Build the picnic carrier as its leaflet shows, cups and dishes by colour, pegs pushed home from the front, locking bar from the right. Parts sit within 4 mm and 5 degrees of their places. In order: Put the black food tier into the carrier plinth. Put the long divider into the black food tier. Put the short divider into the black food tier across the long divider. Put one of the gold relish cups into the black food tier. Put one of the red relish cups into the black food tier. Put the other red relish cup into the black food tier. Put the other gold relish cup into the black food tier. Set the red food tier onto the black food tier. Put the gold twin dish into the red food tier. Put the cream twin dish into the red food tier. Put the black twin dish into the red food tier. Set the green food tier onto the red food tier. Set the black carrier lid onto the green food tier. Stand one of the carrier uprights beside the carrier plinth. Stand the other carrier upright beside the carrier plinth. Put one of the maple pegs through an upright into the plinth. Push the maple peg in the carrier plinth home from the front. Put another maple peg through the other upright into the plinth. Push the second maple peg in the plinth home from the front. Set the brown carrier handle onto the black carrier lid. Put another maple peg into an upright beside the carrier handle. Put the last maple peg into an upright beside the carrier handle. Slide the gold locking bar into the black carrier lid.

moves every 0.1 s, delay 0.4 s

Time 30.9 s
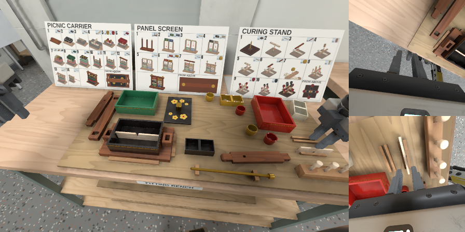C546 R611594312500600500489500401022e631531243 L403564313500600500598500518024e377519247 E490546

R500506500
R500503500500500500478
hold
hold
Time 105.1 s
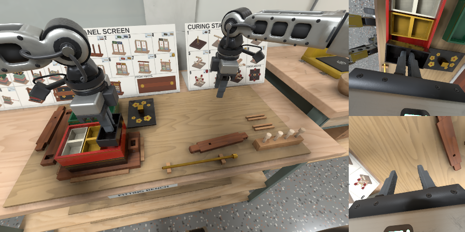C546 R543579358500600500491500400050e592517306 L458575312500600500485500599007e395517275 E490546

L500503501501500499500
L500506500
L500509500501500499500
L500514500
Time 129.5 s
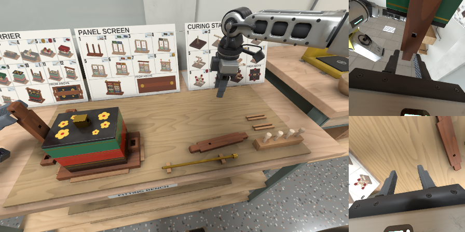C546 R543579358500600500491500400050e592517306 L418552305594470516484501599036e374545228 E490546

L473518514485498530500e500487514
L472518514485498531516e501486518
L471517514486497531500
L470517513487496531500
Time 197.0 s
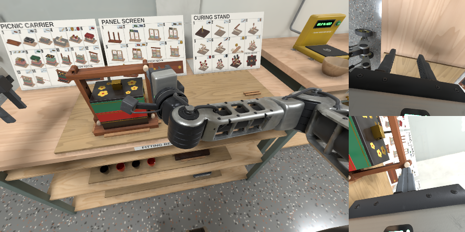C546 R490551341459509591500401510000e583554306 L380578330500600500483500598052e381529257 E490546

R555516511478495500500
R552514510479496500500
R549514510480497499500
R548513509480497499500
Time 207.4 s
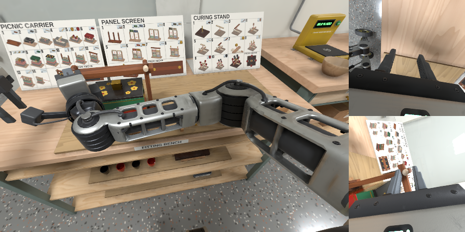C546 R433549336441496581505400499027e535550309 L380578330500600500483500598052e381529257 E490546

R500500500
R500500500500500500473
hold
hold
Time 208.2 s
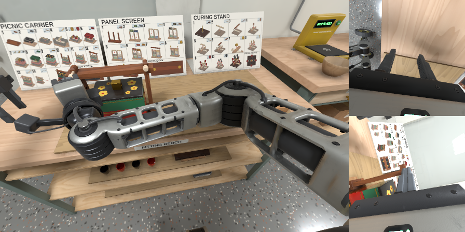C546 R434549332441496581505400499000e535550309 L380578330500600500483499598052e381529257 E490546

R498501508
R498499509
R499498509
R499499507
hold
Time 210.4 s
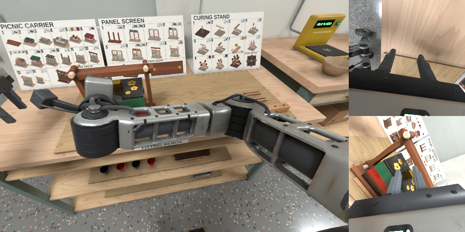C546 R454557333464530588525412540028e539558307 L380578330500600500483500598052e381529257 E490546

R534513504480519509500
R529512503482517508500e517490509
R529511503483518508500e529471522
R534511504481521510500e534472519
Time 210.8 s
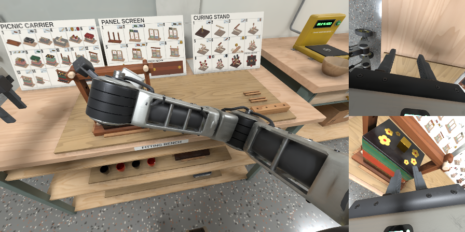C546 R471564335483559579552438558028e542566303 L380578330500600500483500598052e381529257 E490546

R536513503479523511500e533483510
R537513502479524511500e533489504
R536513502480525511500e535490502
R536513503480525511500e537490500
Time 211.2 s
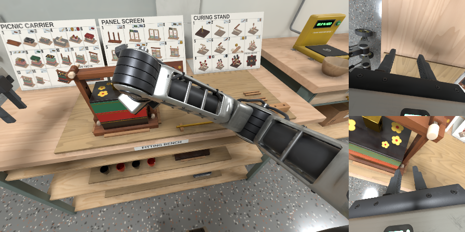C546 R487570336494580560578467552028e553561308 L380578330500600500483500598052e381529257 E490546

R535513503480525511500e539490497
R535512503481526512500e541488494
R535511502482526511500e542486491
R535511503482526511500e539489488
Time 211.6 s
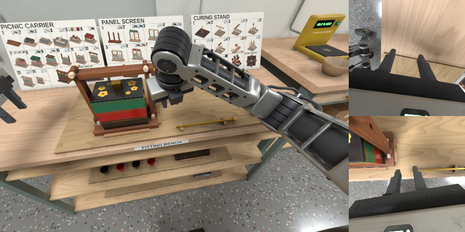C546 R503576338497594534597494525028e569556309 L380578330500600500483500598052e381529257 E490546

R534511503482526511500e534498485
R534511503482526512500e530505482
R534511504483526512500
R535510505483526511500
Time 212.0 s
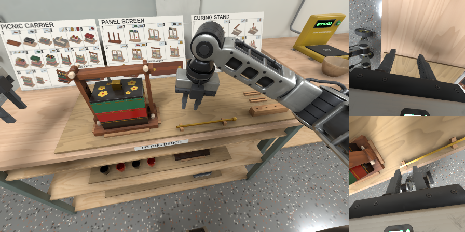C546 R517580339490599512599511489028e582552306 L380579330500600501483499598052e381529257 E490546

R535510506483526511500
R535510506483526512500
R536510506483525513500
R537510507484525513500
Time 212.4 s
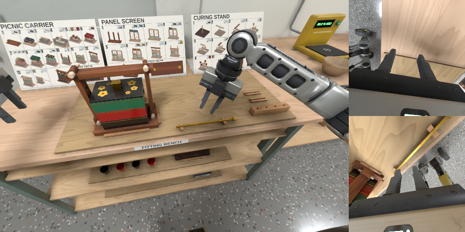C546 R534585341470595491580520443028e599553296 L380578330500600501483499598052e381529257 E490546

R536510508485525513500
R533509508486523512500
R527507506488518510500
R518505504492512507500
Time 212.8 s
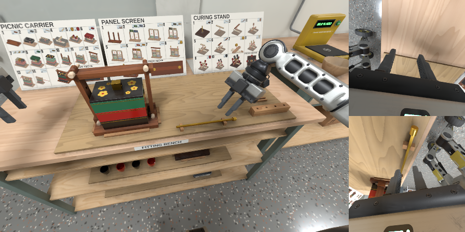C546 R550590343448584484547513413028e608555287 L380578330500600501483499598052e381529257 E490546

R511503503496507504500
R505501501498503501500
hold
hold
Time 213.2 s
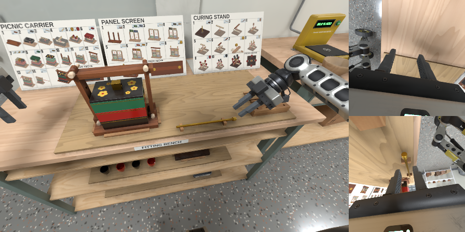C546 R561593346432572487521503402028e611555282 L380578330500600501483499598052e381529257 E490546

R498506500
R496512500
R494519499
R493522498
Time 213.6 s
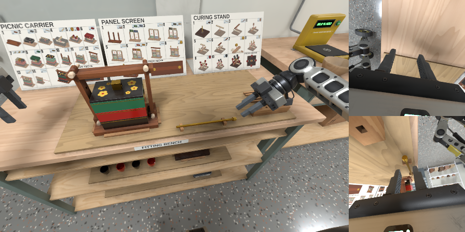C546 R563593346430570488517500401028e612556281 L380578330500600500483500598052e381529257 E490546

R494518499
R496511499
R498505500
R499503500500500500472
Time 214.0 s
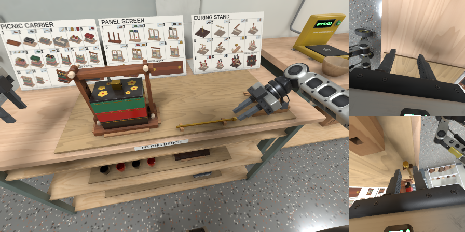C546 R561599346430571488517500401028e611557281 L380578330500600500483500598052e381529257 E490546

hold
hold
hold
R500499500
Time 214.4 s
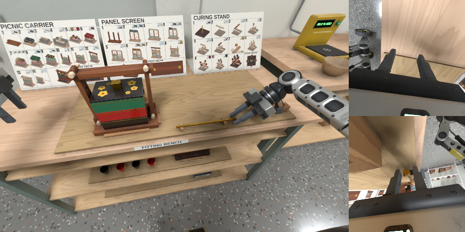C546 R560603346430571488517500401028e610560281 L380578330500600500483499598052e381529257 E490546

R500493500
R500483501
R497469505
R493458510
R486452520
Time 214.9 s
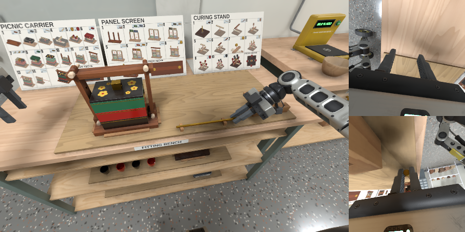C546 R560603346430571488517500401014e610559281 L380578330500600500483500598052e381529257 E490546

R480452529e478484533
R477454533
R478457531
R479467522
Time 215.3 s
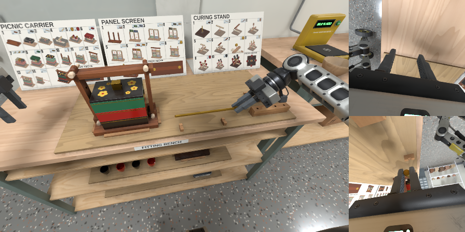C546 R558589349431571488517500401014e610556284 L380578330500600500483499598052e381529257 E490546

R480480512
R482491505
R485497500
R491499499
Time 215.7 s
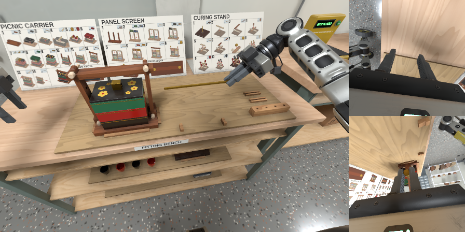C546 R548569362430571488517500402014e598549299 L380578330500600500483500598052e381529257 E490546

R497500499500499501500
hold
hold
R498500500
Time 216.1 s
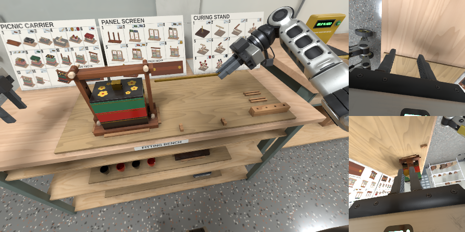C546 R541566364430571488517500401014e593546303 L380578330500600500483500598052e381529257 E490546

R497501500
R496501499500501500500
R496501499
hold
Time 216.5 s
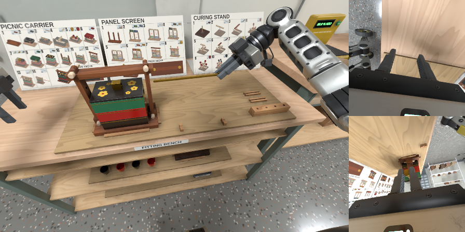C546 R541566364430571488518500402014e593547303 L380578330500600500483500598052e381529257 E490546

hold
R500500500500500501500
hold
hold
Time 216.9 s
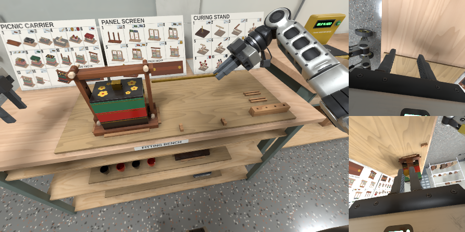C546 R539566364430571488517500401014e593547303 L380578330500600500483500598052e381529257 E490546

R499499500
R497499499
R496500499
R496500499499500501500
R496500499
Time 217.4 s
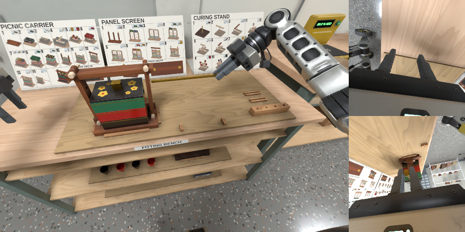C546 R539567364430570488517501401014e593547303 L380578330500600500483500598052e381529257 E490546

R496499499
R496499499
R496500500
hold
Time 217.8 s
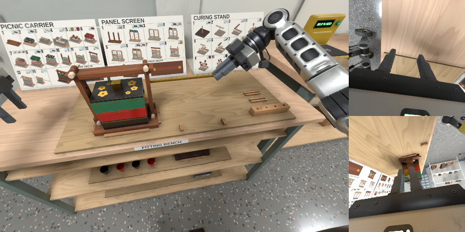C546 R537567364430570488517500401014e592548303 L380578330500600500483500598052e381529257 E490546

hold
R500499500
hold
hold
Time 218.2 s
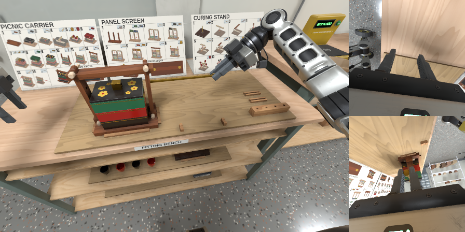C546 R536566363430570488517500401014e592548303 L380578330500600500483500598052e381529257 E490546

hold
R496500499
R492500498
R489500497
R488499497
R487500498
R486500498
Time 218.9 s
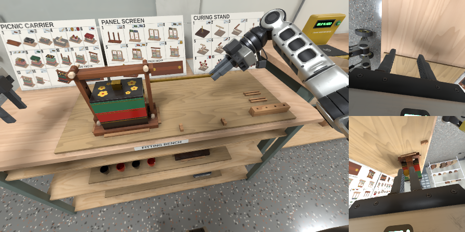C546 R535566363429570488517500401014e592548303 L380578330500600500483500598052e381529257 E490546

R487500497
R487500497
R487500498
R487500498
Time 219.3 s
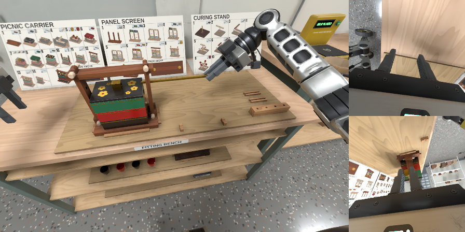C546 R529566362430570488517500401014e590549304 L380578330500600500483500598052e381529257 E490546

R487499497
R487500497
R487500498
R487500498
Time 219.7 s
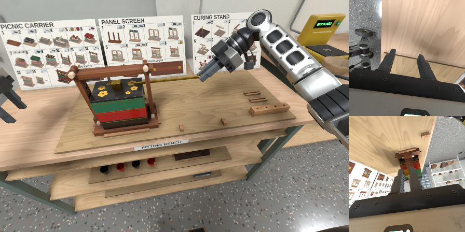C546 R523567361430570488517500401014e588550305 L380578330500600500483500598052e381529257 E490546

R487499498501500500500e497498502
R487499497
R487499497
R487500497
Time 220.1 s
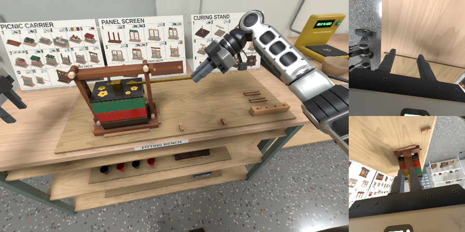C546 R517567360430570488517500401014e585551305 L380578330500600500483500598052e381529257 E490546

R487500498
R486500498
R487500498
R487499497
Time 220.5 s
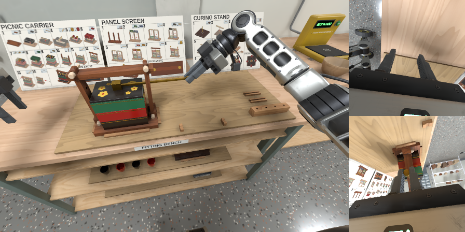C546 R512567359430570488517501401014e584551306 L380579330500600500483499598052e381529257 E490546

R487499497
R487500498
R487500498
R487499498
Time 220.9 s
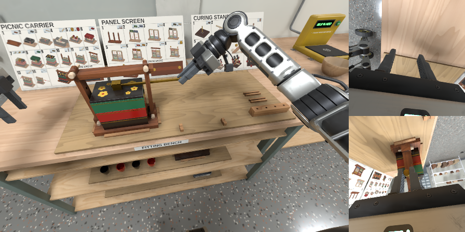C546 R506567358430570488517501401014e581551307 L380579330500600500483500598052e381529257 E490546

R487499497
R487500497
R487500498
R487499498
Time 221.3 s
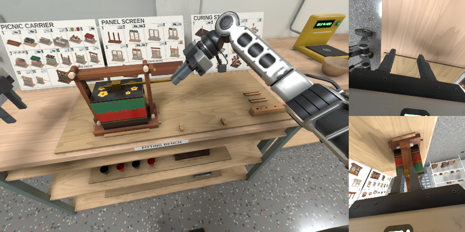C546 R501567357430570488517501401014e578552308 L380579330500600500483500598052e381529257 E490546

R488499498
R491500498
R495500499
hold
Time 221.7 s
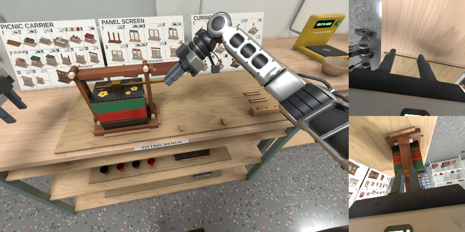C546 R494567356430570488517501401014e574552309 L380579330500600500483500598052e381529257 E490546

R500500500
hold
hold
R498500500
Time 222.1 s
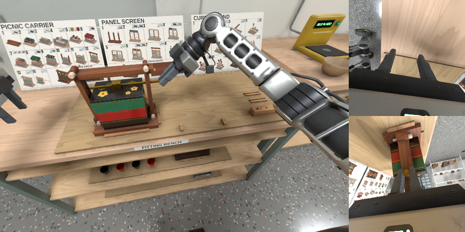C546 R491567355430570488517501401014e573552309 L380579330500600500483500598052e381529257 E490546

R496500500
R495500499
R495500499
R495499499
R495499499
R495500499
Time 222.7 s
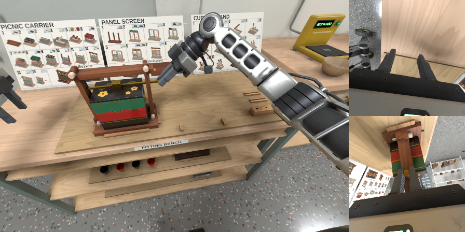C546 R489567355430570488517501401014e572552310 L380579330500600500483500598052e381529257 E490546

R495500499
hold
hold
hold
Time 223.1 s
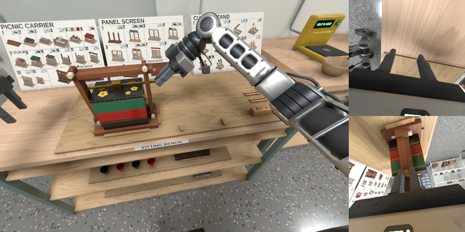C546 R487567355430570488517501401014e570552310 L380579330500600500483500598052e381529257 E490546

hold
R500500500
R498500500
R497500499
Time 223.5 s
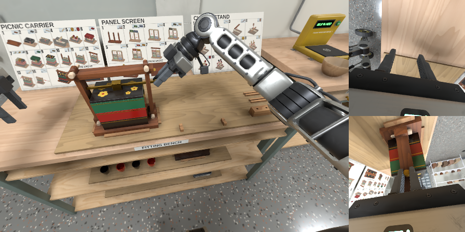C546 R486567355430570488517501401014e570552310 L380579330500600500483500598052e381529257 E490546

R496499499499499500500
R496499499
R497500500500500501500
R499500500500500501510
R500500500500500500505
hold
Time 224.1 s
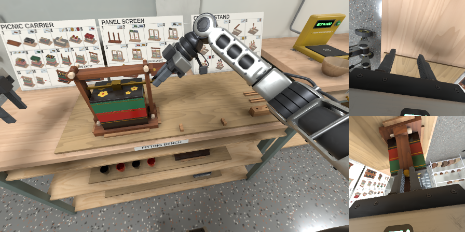C546 R485567354430570488518500402014e569552310 L380579330500600500483500598052e381529257 E490546

hold
R502500500
R515500503
R526500505
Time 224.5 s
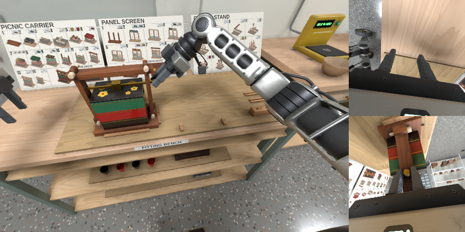C546 R485567354430570487518500402019e568552310 L380579330500600500483500598052e381529257 E490546

R520500504
R507501501
R500500500
hold
